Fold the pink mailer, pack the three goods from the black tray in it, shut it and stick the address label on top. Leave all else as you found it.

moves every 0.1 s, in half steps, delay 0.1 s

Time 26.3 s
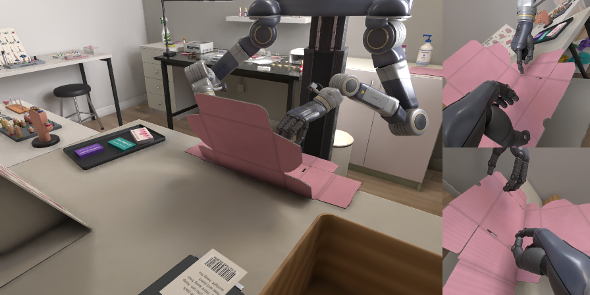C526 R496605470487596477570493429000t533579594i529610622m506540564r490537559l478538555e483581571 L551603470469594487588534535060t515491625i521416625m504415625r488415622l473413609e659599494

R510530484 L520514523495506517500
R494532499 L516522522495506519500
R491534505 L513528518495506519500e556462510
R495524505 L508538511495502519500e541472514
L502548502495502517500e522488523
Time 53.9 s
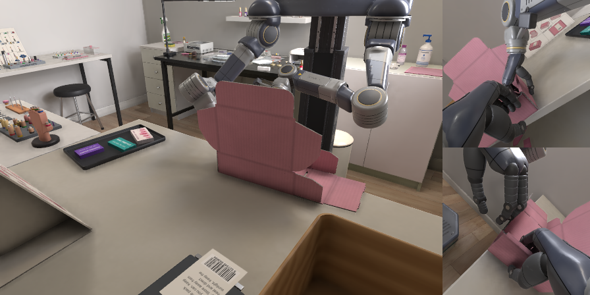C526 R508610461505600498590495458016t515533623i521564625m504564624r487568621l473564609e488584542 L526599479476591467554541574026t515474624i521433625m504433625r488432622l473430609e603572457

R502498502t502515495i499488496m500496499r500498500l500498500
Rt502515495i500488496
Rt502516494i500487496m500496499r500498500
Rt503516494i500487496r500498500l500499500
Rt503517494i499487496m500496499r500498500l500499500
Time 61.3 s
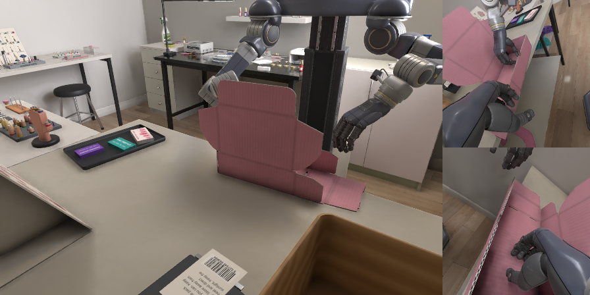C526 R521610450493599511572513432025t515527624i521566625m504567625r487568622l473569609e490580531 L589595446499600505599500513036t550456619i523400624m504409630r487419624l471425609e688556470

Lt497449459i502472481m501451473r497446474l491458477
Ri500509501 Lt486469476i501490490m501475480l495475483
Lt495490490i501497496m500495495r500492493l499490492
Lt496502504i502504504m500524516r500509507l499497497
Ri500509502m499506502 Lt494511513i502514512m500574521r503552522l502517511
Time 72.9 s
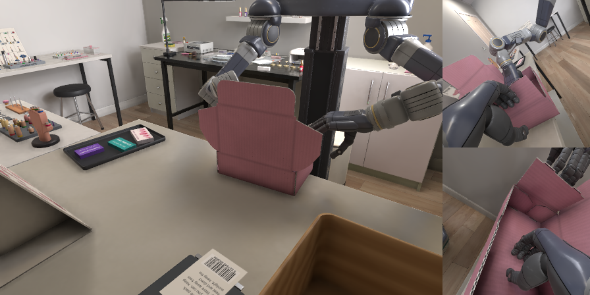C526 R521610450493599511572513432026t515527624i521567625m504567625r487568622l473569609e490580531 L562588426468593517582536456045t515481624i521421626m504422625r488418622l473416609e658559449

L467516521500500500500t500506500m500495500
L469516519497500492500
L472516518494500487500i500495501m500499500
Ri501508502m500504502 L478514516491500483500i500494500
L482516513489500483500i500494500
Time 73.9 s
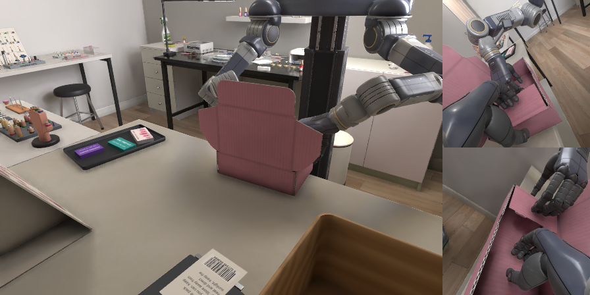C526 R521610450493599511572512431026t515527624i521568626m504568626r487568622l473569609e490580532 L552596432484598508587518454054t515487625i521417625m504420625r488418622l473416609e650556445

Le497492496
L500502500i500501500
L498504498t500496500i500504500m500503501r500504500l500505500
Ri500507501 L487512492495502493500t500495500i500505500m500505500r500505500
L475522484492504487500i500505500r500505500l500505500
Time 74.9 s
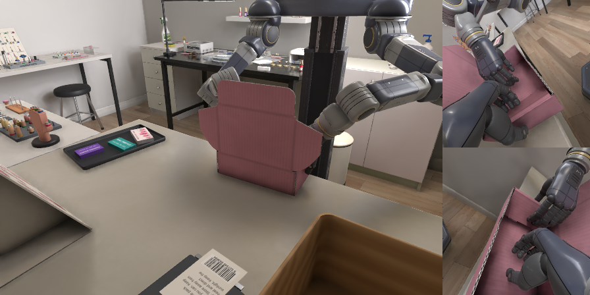C526 R521606451493599512572514431030t515527624i521574627m504570626r487568622l473569609e490580531 L548604429498600501585502447041t515482625i521427625m504425625r488428622l472427609e641552442

R526448524487526496500i500494499 L506524501498514498500t500491499l500502500
R530462524485530492500i500494499m500498499e503522532 L506518501500510500500
R530466524485532492500 L506514499500504500500t500492499i500504499m500503500r500502500l500501500
R530466524485532492500 L506510499t500492499i500506499m500503500r500503500l500502500
R530466522485532492500 L506506499t500492499i500507499m500503500
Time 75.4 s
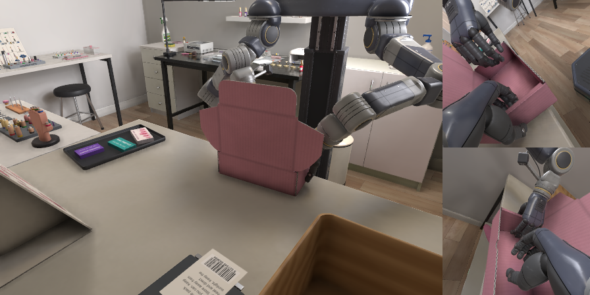C526 R528592457500600500552500415026t515526624i521568626m504568625r487568622l473569609e489583537 L550610428500600500580500440033t515477624i521429625m504428625r488432622l472430609e638553442

R532468521485532492500 L506502499500500502500t501492499i500507499m500503500r500502500l500503500
R535472519485532494500 L506500499503500504500t501491498i500507499m500504499r500502500l500503500
R544486507488534498500 L508498499503500504500t501490498i500509498r500502500
R554502494492534499500 L508498497503500504500t501489498i500511498m500504499r500503500l500502500
R559506487492534499500 L506498497503500504500t501487497i500511497m500504499
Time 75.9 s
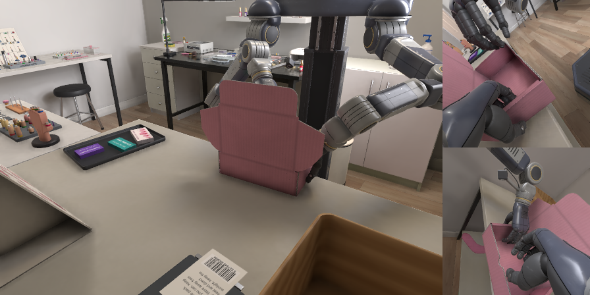C526 R538586459502599486522486404026t515526624i521568626m504568625r487568622l473569609e495589540 L551610427498600502580503440026t515473624i521432625m505432625r488435622l472433609e639555442

R559506487490534500500 L504498497503500504500t501486496i499512497m500504499r500503500l500502500
R557506489490536500500 L504498499t501484496i499512497m500504499r500504499l500502500
R557506487492536499500 Lt501483495i499513496
R557506487492536499500e538490446 Lt502482495m500504499r500505498
R553504488490534500500 L500498502t502480494i500514496m500505499l500501500
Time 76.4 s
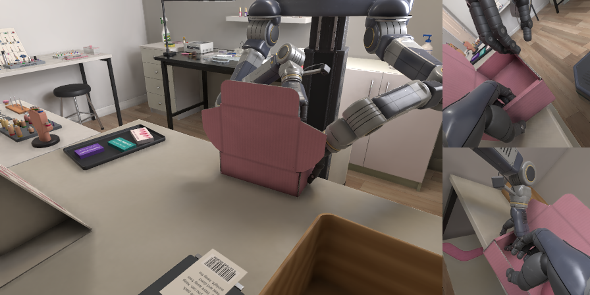C526 R554588455497598478489478403026t515526624i521568626m504568625r487568622l473569609e506591529 L552610427496600503580505440023t515472624i521434625m504434624r488437622l472436609e640555442

R533502493494520501500
R512500500498506500500 Lt502478493i500515496r500503499
hold
Lt502476492i499517495m500506498l501501500
R498500502 Lt502476491i499517494m500506498r501503499l501502500
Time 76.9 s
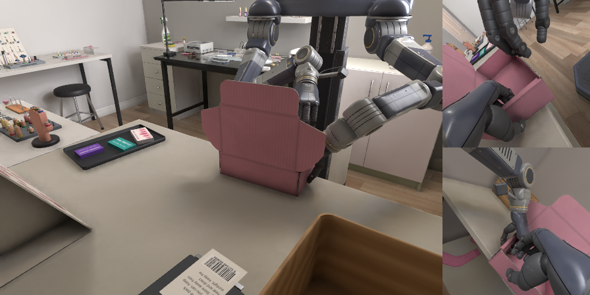C526 R560588454494597475477474406026t515526624i521568626m504568625r487568622l473569609e512589522 L552610427496600503580505440018t515469624i521436625m504436624r487438621l472437609e640555442

Lt502475491i499518494m500507498r501503499
R498500502
R497502505 L501498504t503476491i499517494m500506498r500503499l500501500
Lt504477490i499518493m500506498r500501500l500502500
Lt504480491i499517493m500506498r500501500l500503500
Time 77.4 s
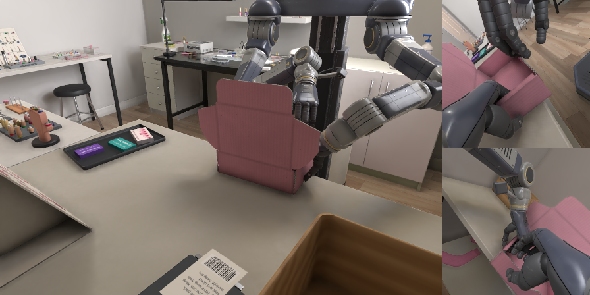C526 R560589454494597475477474406026t515526624i521568626m504568625r487568622l473569609e512590523 L552610427496600503580505440004t514460622i520441624m504441623r488441620l473439609e640555442

Lt505478490i500518492m500507498r500502500
Lt505477490i500519492l500502500
R500504490500502500500 L500500502t504483494i500513496m500505499r500501500
R503514467500504500500 L500504502497500496500t503487496i499510497m500503499l500501500
R502520463500504500500 L500508502495500495500t503491497i500508497
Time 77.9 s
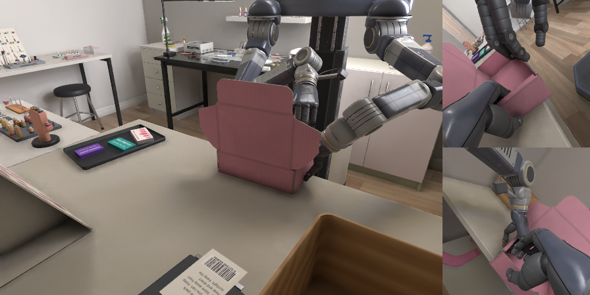C526 R560590452494597475476474406026t515526624i521568626m504568625r487568622l473569609e512590522 L552610427496600503580505440004t514461622i520442625m504442624r488442621l473442609e640556442

R501520482 L498508502495500495500t503493498i500507498m500502499
R500520498 L498508502497500494500t502495498i500506498m500501500r500499500
R498522502 Lt502496499m501500500
R498518500 Lt501496499i500506498
R500514502 Li500507498l500501500
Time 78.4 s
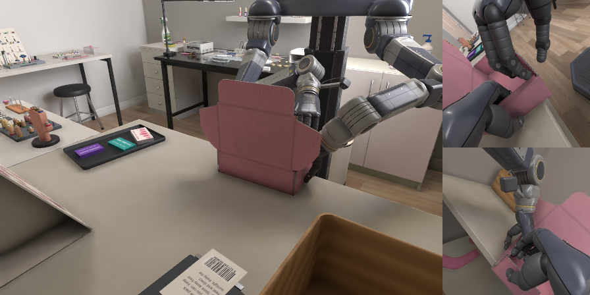C526 R560595448493596474475473407026t515526624i521567625m504568625r487568622l473569609e513591523 L552611427500600500580500440005t515463623i520442625m504442624r488441621l473443609e639554442

R500514502 Lt501496499i500506498r500499501
Lt501496499i500505499
Lm499500500
Lt500496499i500504499r500501500
R500500502 L502500500t500498499i500502499
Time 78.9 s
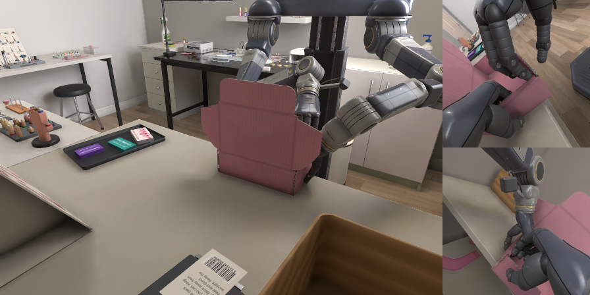C526 R560595448494596473475473407026t515526624i521567625m504568625r487568622l473569609e513591524 L552611427500600501580500440006t516464623i521443625m504442624r488440622l473444609e639555442

R501474506 L502494500t500499500i500500499m501500500r500500499
R491462507504494501500e487480482 L502492502t500501500i500499500m501498500r500498500l500498500
R470472515508478501500e465488509 L503492504t500503500i500497500m501497500r500496500l500497500
R452486519512468500500 L501482504t500504500i500496500m500495500r500495501l500495500
R448490518512466500500 L499460504498502500500t500506500i500494500m500494500r500493500l499490500e501476494
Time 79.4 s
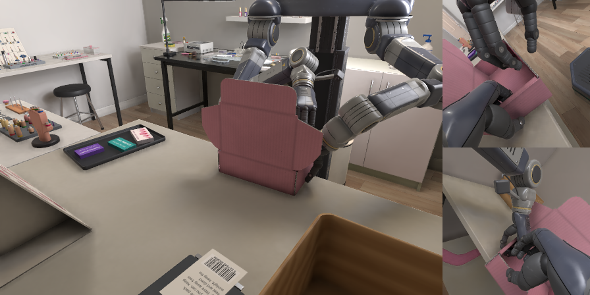C526 R556589449495598478485478404026t515526624i521568625m504568625r487568622l473569609e509589523 L553610427500600501580500440010t515466623i521440625m505440624r488439621l472442609e639554442

R450492516512466500500 L501434504498496500500t500506501i500494501m500495501l499490500e507464491
R450492516512466500500 L503410504500482500500t500505501m499496501l500492500e521458493
R452492518512466500500 L513416492503476508500e536468498
R452492516512464500500 L536448472509476517500t500502500i500499500
R453496511512464500500 L550474458512478524500i500499500
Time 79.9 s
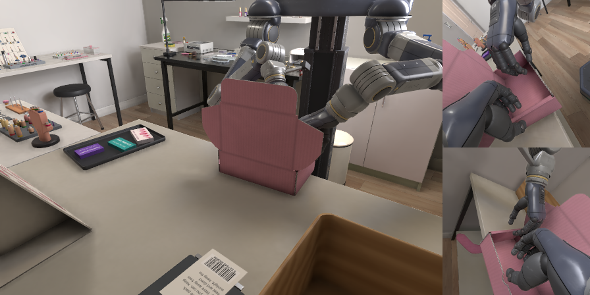C526 R542587454501599489518490402026t515526624i521568625m504568625r487568622l473569609e498587532 L554591425496600501587504450024t515473624i521434626m504433625r488432621l472430609e645545441

R454502505512466502500 L554482453512478528500
R457510499515466504500 L554484455512478528500m500499500
R459516494515466504500 L554484457512478526500e547532529
R460520490513468506500 L542484455510480527500
R462522488513468506500 L517488451509480529500
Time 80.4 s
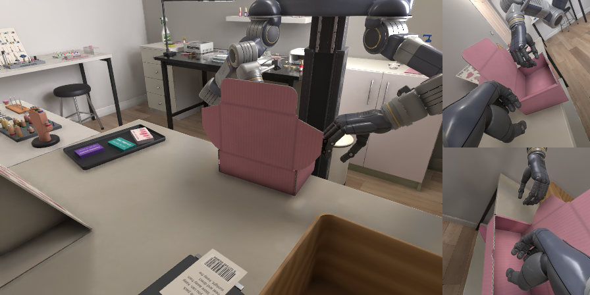C526 R530590454499600503549503413026t515526624i521568625m504568625r487568622l473569609e491582533 L568586413469595509590532472025t515474624i521433626m504433625r488432621l472430609e661555448

R462522488513466504500 L494494450507480529500
R462524490513468504500 L478498449505480530500
R472544492509476505500 L470500450505480530500e470530501
R488578498 L466500451505480530500
R498586502500498502500 L461498470503484522500
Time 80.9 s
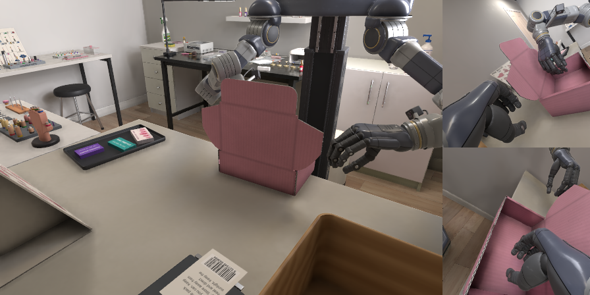C526 R520600451493599513570514430026t515526624i521568625m504568625r487568622l473569609e488576529 L563584398442581506581558491026t515474624i521433626m504432625r488432621l472430609e659565451

R501566504e511524519 L449498508502492510500
R499536504 L461498536499494504500
R499516504 L496500551499490506500
L519502556499482508500e556546558
L517502560500474510500e559548570
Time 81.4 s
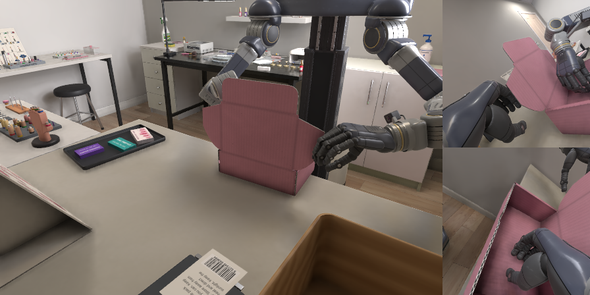C526 R521611451493599511570513430024t515526624i521566625m504566624r487568622l473569609e491582533 L556584403433575500575567500026t515474624i521433626m504432625r488432621l472430609e657573456

Ri500503501 L504500562500468510500
Rm500503501 L489498562497468509500
Ri500504502m500504502 L479498560497468507500
Ri500505502m500504502 L474502553497466505500i501499500
Rm500504502 L473502549497474507500e529476502
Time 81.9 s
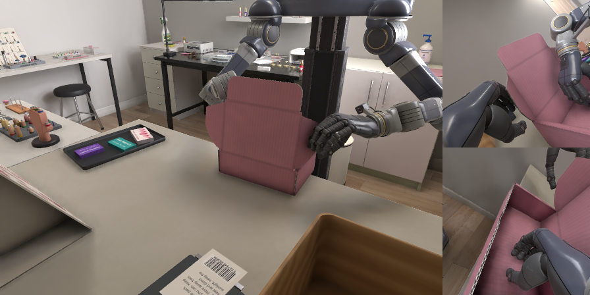C526 R521611451493599511570513430024t515527624i521565625m504566625r487568622l473569609e491582533 L556584417431569478565573522025t515474624i520433625m504432625r488432621l472430609e670583474

Ri500505502m500505502 L474500538497484507500e500508510
Ri500506502 L475498524498488502500e472544529
L474500518498488502500i501498500e452564544
Ri500507501 L476502516498486500500e438570558
R497516505m499505502 L472502512498482500500i501497500e416574572
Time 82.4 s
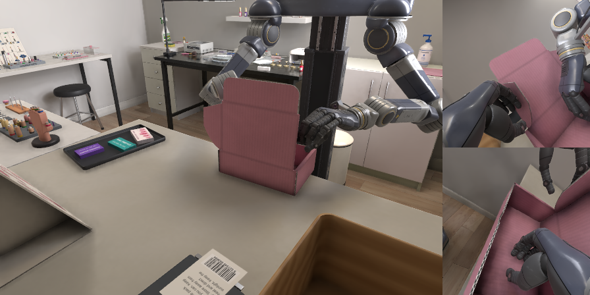C526 R521610451493599511570512430024t515527624i521565625m504566625r487568622l473569609e491582533 L550583424432564465557577530025t515473624i521434625m504432625r488432621l472430609e668589481

Ri500507501 L461500510498476500500i501497501e386576586
L457506507502470498500e376560586
Rm500505502 L462514504503470495500
Ri500507501m500505502 L468516501501470496500i500497501
L471514496502470498500
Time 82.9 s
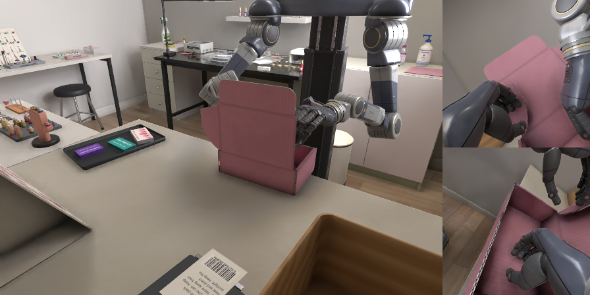C526 R521610451493599511570512430025t515527624i521567625m504567625r487568622l473569609e491582533 L541583425442564449548577543026t515473624i522432625m504432625r488432621l472430609e641606501

Ri500507501 L470510492502470498500
Ri500507502 L477504493500476498500
L489498496498488500500i500499500
Ri500508502
hold
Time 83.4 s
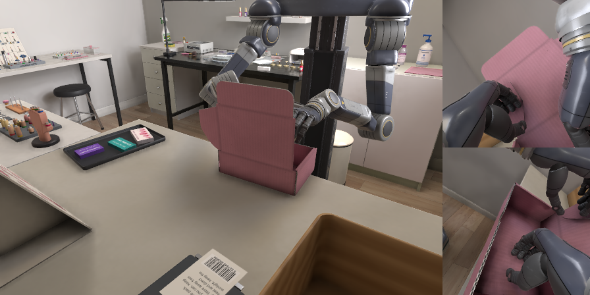C526 R521610451493599511570512430026t515527624i521567625m504568625r487568622l473569609e491582533 L536584424454564439539577551026t515473624i521433626m504432625r488432621l472430609e633606500

Li499498500
hold
Ri500508502m500505503
Li500499500
L508502501500508500500
Rm499504502 L521502505502522500500
L527500506502528500500
L529498502500528500500
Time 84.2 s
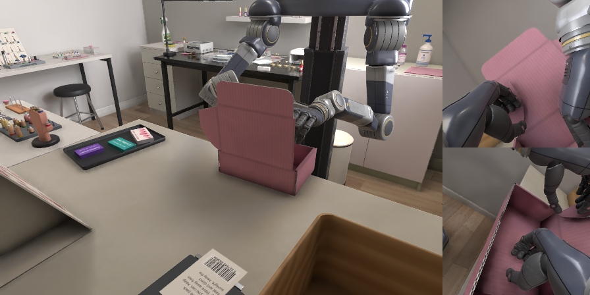C526 R521610451493599511570512430026t515527624i521567626m504568625r487568622l473569609e491582533 L538585425449565443543576548026t515473624i521432625m504432625r488432621l472430609e635606502

Ri500509501 L528498500498526500500i500499501
L530496499498528500500
L534496497500530500500
L541498490502530500500e578472441
L545502479503532495500i501500500e584458428
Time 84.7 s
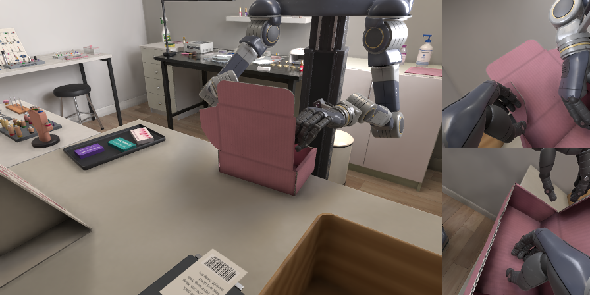C526 R521610451493599511570512430026t515527624i521567625m504568625r487568622l473569609e491582533 L546584425436564458554577534026t515473624i521432626m504432625r488432621l472430609e646605500

L550502468505532493500e566454431
Rm500504503 L553498463505532493500i500501499e544460445
L542494473504524497500e524472462
Ri501510502 L517494489500512500500
Rm500505503
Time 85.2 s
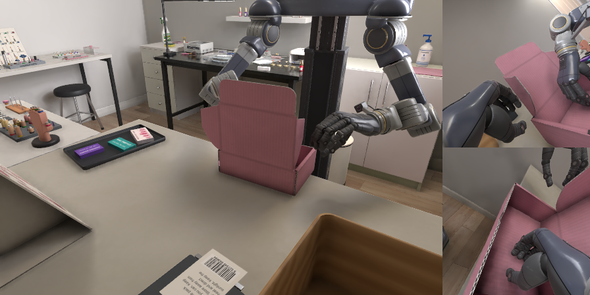C526 R521610451493599511570513430025t515527624i521567625m504567625r487568622l473569609e491582533 L559584418430568478565573520026t515473624i521433625m504432625r488432621l472430609e662595484

hold
hold
L500500500
R499514504t500495500i500515501m499510502r500505500l500505500 L502498502502500500500t500497500i500503500m500504500r500503500l500504500
R499500504t500487501i500525500m499516502r500511500l500513500 L514498510503496495500t500496500i500504500r500504500l500505500
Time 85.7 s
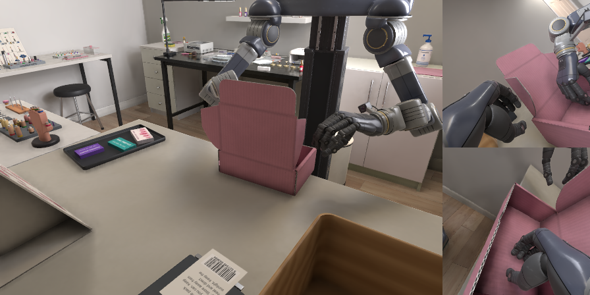C526 R521610451493599511570512430026t515526624i521567625m504567625r487568622l473569609e491582533 L559584418430568479566573519026t515473624i521433625m504432625r488432621l472430609e662594484

R500486500500502502500t500479501i500535498m499526501r500518500l500521500 L525498516505492491500t500496500m500504500r500504500
R510490488487504508500t500481500i500535495m500526499r500515500l500518499 L532496521504490489500i500501500m501500500
R519500477474506514500i500511498m500521497r500513500 L532494523504490489500t501487496i500506498m500503499
R522506474468508517500i500493501m500503498 L532494523504490489500t500497499i500501500m500501500
R518510473468508517500i500486503m500495500 L532496523506490487500t501488496i500506498m500504499
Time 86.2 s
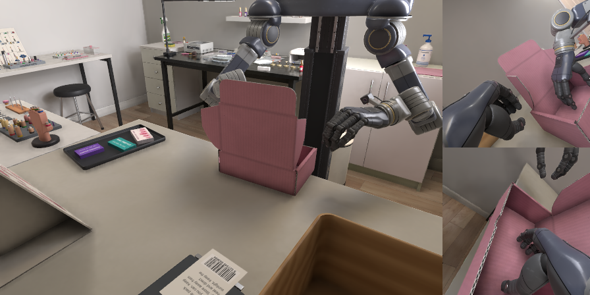C526 R522610447486599499567509426082t515504624i521603623m504599625r487588622l473591609e492583534 L567583422438575477570566528011t516464623i521439624m504437625r488437621l472435609e666594489

R507510469472506514500m500492501 L532496521506490487500t499506502i500498501m500500501
R495508464478504512500i500495500 L529496520504490489500t500498500i500501500m500501500e518494513
R471508458489504506500i500498500 L529498520504490489500t499508503i500497502m500499501
R452506453 L532498521506490489500
R441506448e483466468 L529496520506490489500
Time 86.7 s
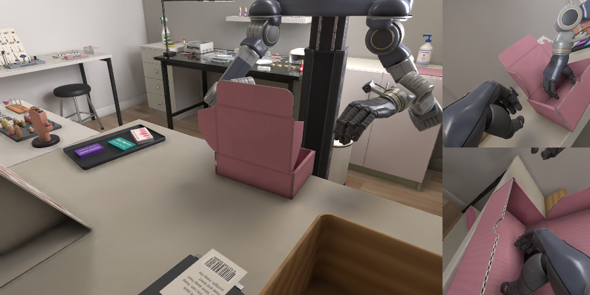C526 R520611436477595480563499422073t515503624i521591625m504591626r487591622l474591609e495587536 L576582428449582475573557538011t515465624i521439625m504438625r488437621l472435609e671593494

R439506449l499502499e483464466 L529496520506490487500
R440506451i499498501l498502499 L530498522506490487500
R442506450 L530496522504490489500
R442506450 L532496521504490489500
R447500458i500497500 L529498518504492489500
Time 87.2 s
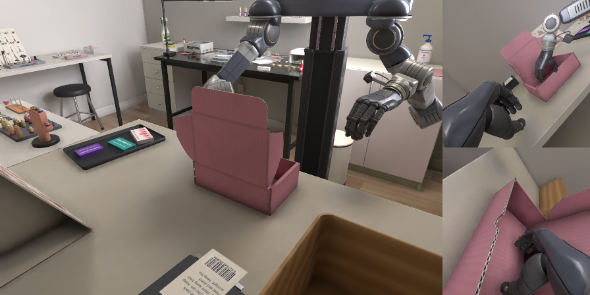C526 R505611422477595480563499422073t515503624i521591626m504591626r487591622l473590609e492578526 L585582434461588475574547548015t515468625i521438626m504438625r488437621l472435609e674593498

R477470493 L516498512503496493500
R513436530l499503499
R525412547i501500500e475488520
R520412552500502498500i500501500e474482516 L501498504500500500500
R496434567507510491500
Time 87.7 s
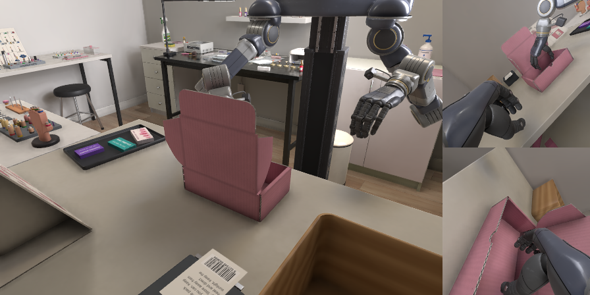C526 R504597425476595480563500422072t515503624i521589626m504591626r487591622l473590609e488573525 L588582435465591476575543551015t515468625i521438626m504438625r488437621l472435609e675592499

R473460585511520482500i500501500
R460472595513524478500
R460474597515522477500
R460474597515522477500
R462476595513524478500
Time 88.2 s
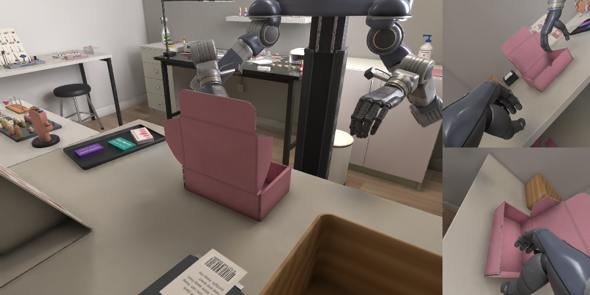C526 R497586449490599493547499412072t515503624i521590626m504591626r487591622l473591609e483575537 L588582435465591476575542551015t515468625i521438626m504438625r488437621l472435609e675592499

R460484583510528484500e490512554
R459494573507530491500
R459500565503534495500
R459504559502536498500
R458506557502536500500
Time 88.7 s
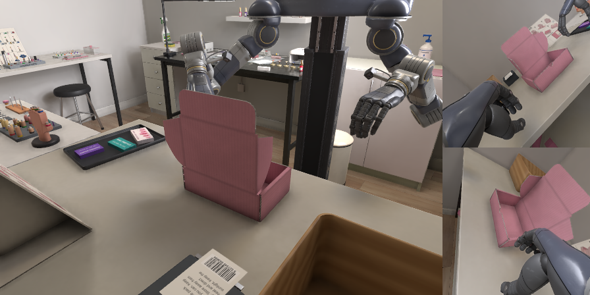C526 R486584470500600499519499402072t515503624i521590626m504591626r487591622l473591609e482581553 L588582435465591476575542551015t515468625i521438626m504438625r488437621l472435609e675592499

R458506557502536500500
R460506557500536500500
R460506557500536500500
R460506557500536500500e518514538
R460506555500536500500
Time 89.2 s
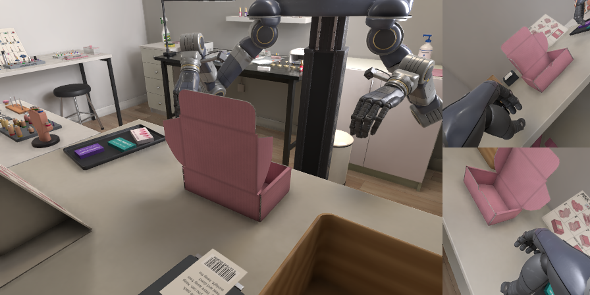C526 R474586485500600500484500401072t515503624i521590626m504591626r487591622l473591609e488587564 L588582435465591476575542551015t515468625i521438626m504438625r488437621l472435609e675592499

R460506555502536500500
R458506557502536502500
R458504557500536502500
R460504557500536500500
R460506557500536500500
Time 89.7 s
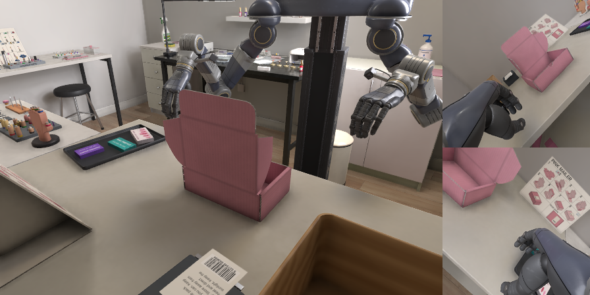C526 R462588501500600500451500413072t515503624i521590626m504591626r487591622l473591609e494592572 L588582435465591476575542551015t515468625i521438626m504438625r488437621l472435609e675592499

R460506557502536500500
R460506557502536500500e513504518
R460506555500536502500e513504518
R460506555500536502500
R462510552500536500500
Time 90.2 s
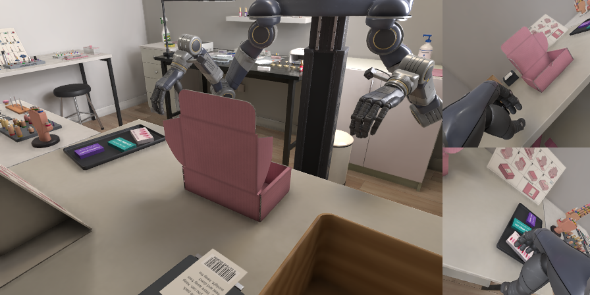C526 R451590516500600500424500435072t515503624i521590626m504591626r487591622l473591609e499594577 L588582435465591476575542551015t515468625i521438626m504438625r488437621l472435609e675592499

R474536538500526500500
R485560523500514500500
R495544509
R500514502
hold
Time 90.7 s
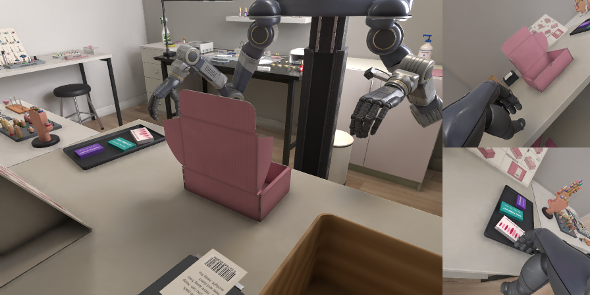C526 R445599523501600500414500449072t515503624i521590626m504591626r487591622l473591609e508599578 L588582435465591476575542551015t515468625i521438626m504438625r488437621l472435609e675592499

hold
hold
hold
R502496502
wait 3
B504499499
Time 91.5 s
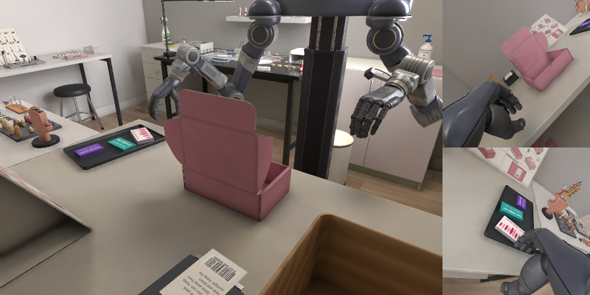C526 R445599523500600500414500449072t515503624i521590626m504591626r487591622l473591609e508599578 L588582435465591476575542551015t515468625i521438626m504438625r488437621l472435609e675592499

B515498497
B529496494
B541494491
R495504493502500500500 B548492489
B548492489
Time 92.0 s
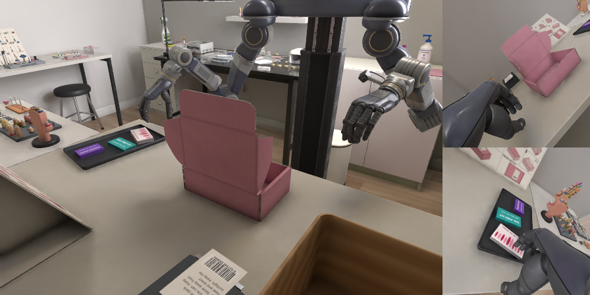C526 R436599515500600500413500451072t515503624i521590626m504591626r487591622l473591609e501599570 L577582424464590476576543550015t515468625i521438626m504438625r488437621l472435609e667592488

B543493490
B532495493
B518498496
R507496505
hold
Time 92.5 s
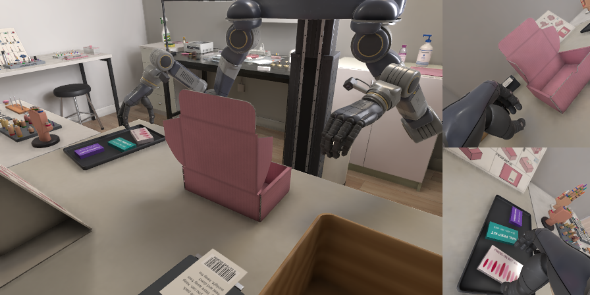C526 R424599505500600501412501453072t515503624i521590626m504591626r487591622l473591609e489599557 L562582410464591478577542548015t515468625i521438626m504438625r488437621l472435609e653592470

hold
hold
hold
hold
hold
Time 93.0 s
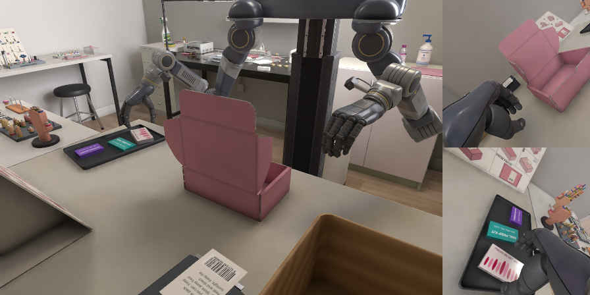C526 R424599505500600500412500453072t515503624i521590626m504591626r487591622l473591609e490599557 L563582410464591478577542548015t515468625i521438626m504438625r488437621l472435609e653592470

hold
hold
hold
R500514500
R498528500
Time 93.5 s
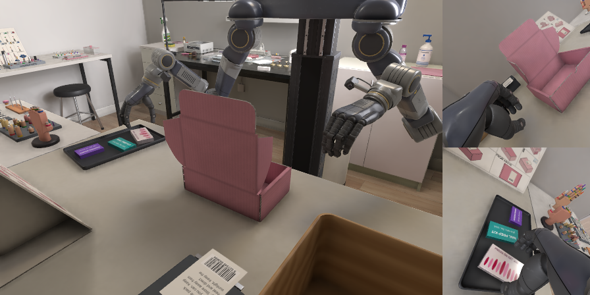C526 R424599505500600500412500453072t515503624i521590626m504591626r487591622l473591609e489599557 L563582411464591478577542548015t515468625i521438626m504438625r488437621l472435609e653592470

R498534502
R498532502
R500526502
R500520502
R500516502
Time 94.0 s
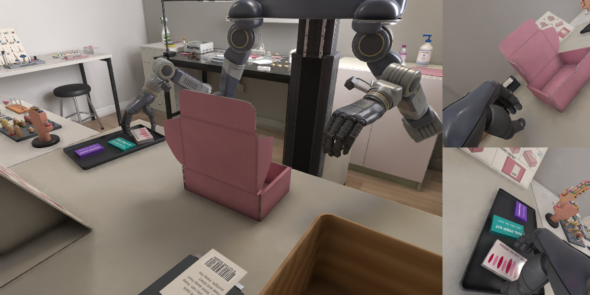C526 R424608505500600500412500453072t515503624i521590626m504591626r487591622l473591609e496602555 L563582411464591478577542548015t515468625i521438626m504438625r488437621l472435609e653592470

R502514502
R502510502
hold
hold
Rt500505500i500497500m500496500r500497500l500496501
Ri500496500m500495500r500496500l500495501
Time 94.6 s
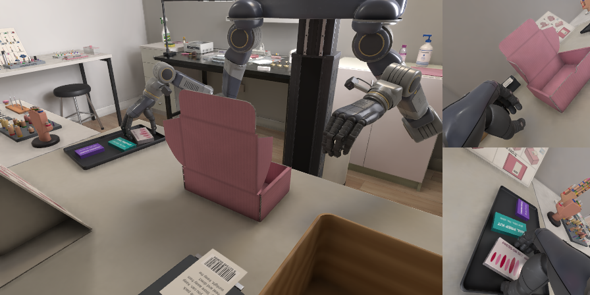C526 R424611505500600500412500453072t515504624i521590626m504591626r487591622l473591609e499603554 L563582411464591478577542548015t515468625i521438626m504438625r488437621l472435609e653592470

Rt500505500i500496500l500496500
Rt500505500i500496500m500495500r500496500l499501499
Rt500505500i500496500m500495500r500496500l499503498
Rt500505500i500496500m500495500r500496500l499503498
Rt500504500i500496500m500495500r500495500l499508498
